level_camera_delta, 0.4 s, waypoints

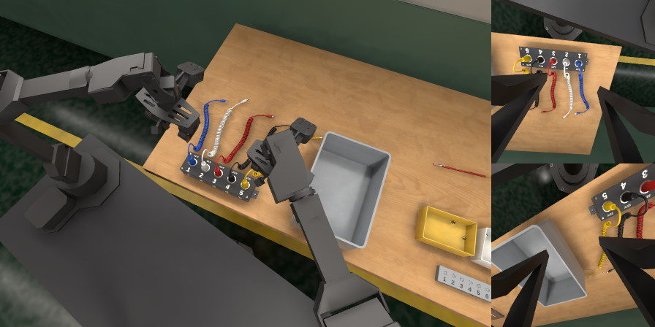R 57 626 212, 6 100 -1, -79 5 61, 66. L -188 567 322, -2 100 -5, -83 1 56, 66. Camera 849, -3 92 38, 100 4 0

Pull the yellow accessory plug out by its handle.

R498510501502500498495 L496504500500500501500
